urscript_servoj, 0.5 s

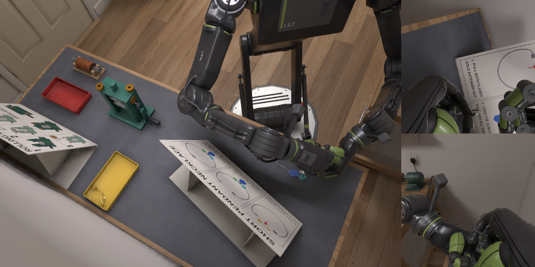R joints 57 30 -44 91 91 -71 14, 488 -24 1037, -40 49 -78, 73 68 5, 10, tips 17 29 107, 18 65 108, 6 43 75, -10 40 66, -22 39 59. L joints 31 22 -39 99 65 -47 92, 504 -55 975, -9 -100 -4, -79 4 61, 0, tips 17 -39 105, 19 -51 108, 7 -45 62, -10 -42 56, -22 -41 51. Torso joints 446. Base. Camera 778 -302 1871, -43 -7 -90, 10 99 -12
servoj([0.9894, 0.5250, -0.7668, 1.5890, 1.5967, -1.2445, 0.2429]) # right
rq_move(229) # right
set_thumb([0.017, 0.029, 0.107]) # right
set_index([0.018, 0.065, 0.108]) # right
set_middle([0.006, 0.043, 0.075]) # right
set_ring([-0.010, 0.040, 0.066]) # right
set_little([-0.022, 0.039, 0.059]) # right
servoj([0.5454, 0.3799, -0.6808, 1.7235, 1.1266, -0.8220, 1.6051]) # left
rq_move(255) # left
set_thumb([0.017, -0.039, 0.105]) # left
set_index([0.019, -0.051, 0.108]) # left
set_middle([0.007, -0.045, 0.062]) # left
set_ring([-0.010, -0.042, 0.056]) # left
set_little([-0.022, -0.041, 0.051]) # left
set_torso([0.446])
set_base([0.000, 0.000, 0.0000])

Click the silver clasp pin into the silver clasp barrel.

servoj([1.0282, 0.5057, -0.7797, 1.5656, 1.6139, -1.3017, 0.1360]) # right
set_thumb([0.017, 0.029, 0.106]) # right
set_middle([0.006, 0.043, 0.074]) # right
set_little([-0.021, 0.039, 0.059]) # right
set_thumb([0.021, -0.059, 0.092]) # left
set_index([0.023, -0.032, 0.092]) # left
set_ring([-0.011, -0.042, 0.056]) # left
set_little([-0.021, -0.041, 0.052]) # left
